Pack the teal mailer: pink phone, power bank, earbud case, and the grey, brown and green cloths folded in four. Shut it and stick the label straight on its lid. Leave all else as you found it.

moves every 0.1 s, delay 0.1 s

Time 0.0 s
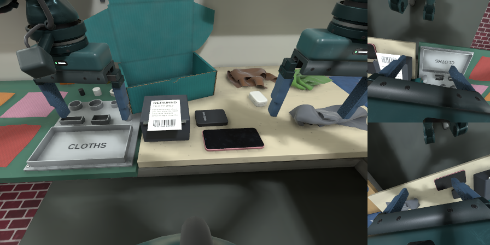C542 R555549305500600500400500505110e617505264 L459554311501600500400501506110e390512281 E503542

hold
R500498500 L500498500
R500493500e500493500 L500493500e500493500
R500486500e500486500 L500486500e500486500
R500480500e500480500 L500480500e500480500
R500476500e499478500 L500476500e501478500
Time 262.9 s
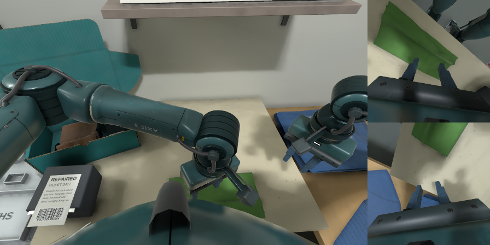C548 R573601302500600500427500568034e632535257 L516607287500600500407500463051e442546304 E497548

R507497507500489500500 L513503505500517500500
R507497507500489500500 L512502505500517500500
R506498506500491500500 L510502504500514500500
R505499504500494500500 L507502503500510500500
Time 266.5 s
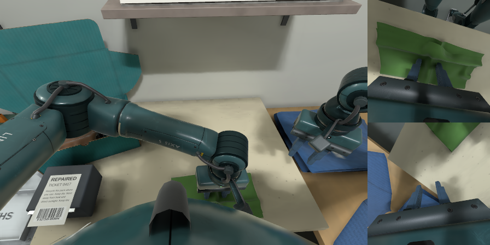C548 R577600305500600500416500554034e632535256 L523622289501600500400501493037e450553302 E497548

L500503500500500501493
hold
hold
hold
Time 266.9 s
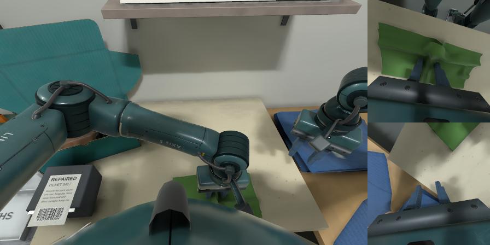C548 R577600305500600500416500554034e632535256 L523622289500600500400500493030e450552302 E497548

L499502500500500500494
L499503500
hold
hold
L499503500500500500494
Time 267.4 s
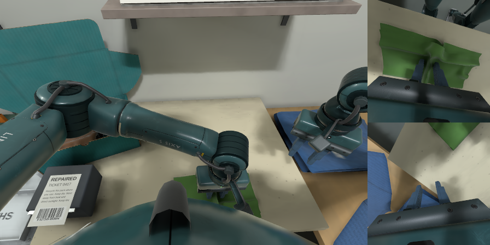C548 R577600305500600500416500554034e632535256 L523622289501600500400501493025e450553302 E497548

hold
hold
hold
L499503500500500501493
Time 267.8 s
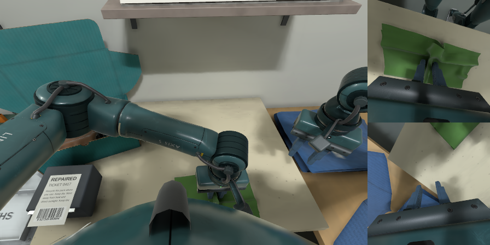C548 R577600305500600500416500554034e632535256 L523622289501600500400501493019e450553302 E497548

hold
hold
hold
L500503500500500500495
hold
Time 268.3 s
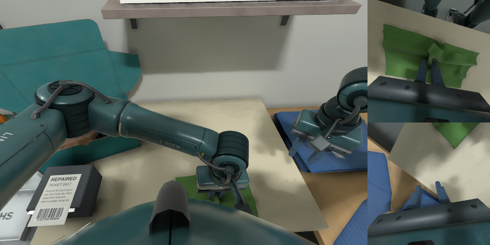C548 R577600305500600500416500554034e632535256 L523622289500600500400500493009e450552302 E497548

L499503500500500500497
hold
hold
hold
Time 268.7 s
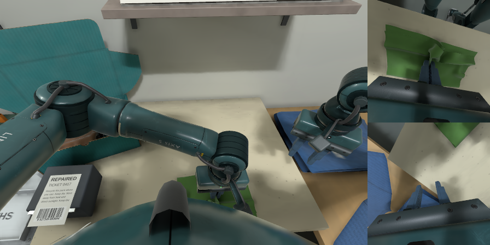C548 R577600305500600500416500554034e632535256 L523622289501600500400501493003e450552302 E497548

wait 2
L500498500
L500495500
L500490500
L500485500
L500483501
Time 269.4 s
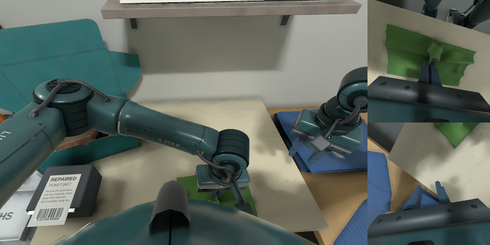C548 R577600305500600500416500554034e632535256 L523619289501600500400501493003e449550303 E497548

L500483501
L500483500
L500482500
L500482500499500501500
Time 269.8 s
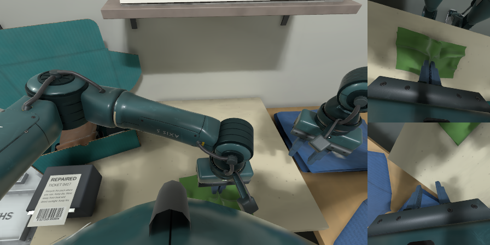C548 R577600305500600500416500554034e632535256 L523612289501600500400501493003e449547303 E497548

L500483500
L500483500
L500483500
L499483501
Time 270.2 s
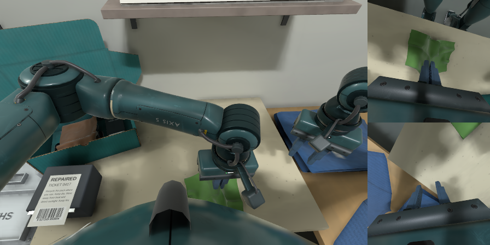C548 R577600305500600500416500554034e632535256 L523604289500600499400500493003e449543304 E497548

L498483503
L496483504500499500500
L495482505
L493482505500498500500
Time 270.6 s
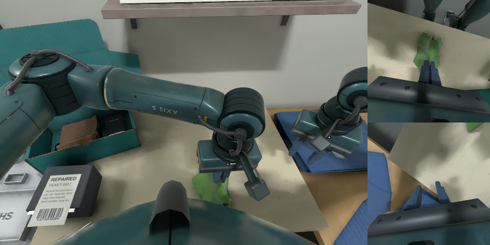C548 R577600305500600500416500554034e632535256 L522597290500600500400500493003e447539304 E497548

L493481506
L492481507500498500500
L492482507
L494486506
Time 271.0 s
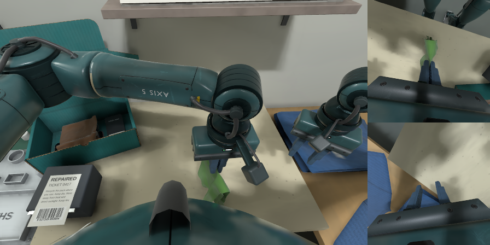C548 R577600305500600500416500554034e632535256 L519589293500600500400500490003e444535304 E497548

L496489504500499501500
hold
L499498501
hold
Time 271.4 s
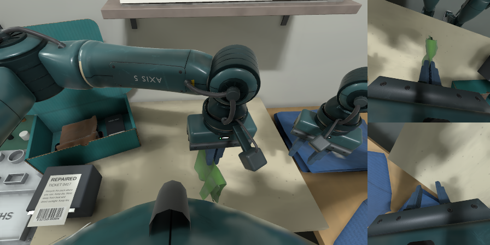C548 R577600305500600500416500554034e632535256 L517585294499600500401499489003e443533304 E497548

hold
hold
hold
hold
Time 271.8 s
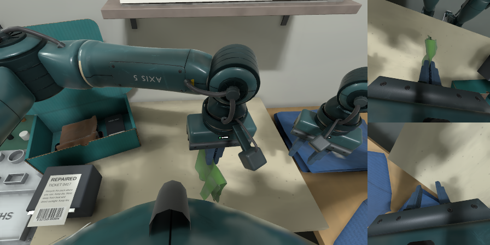C548 R577600305500600500416500554034e632535256 L517585294499600500401499489003e443533304 E497548

hold
hold
hold
hold
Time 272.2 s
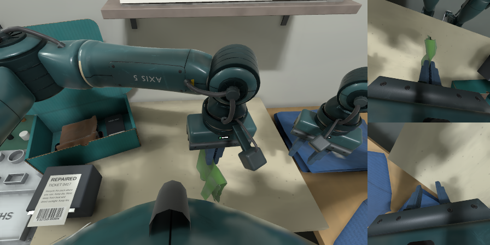C548 R577600305500600500416500554034e632535256 L517585294499600500401499489003e443533304 E497548

hold
hold
hold
hold
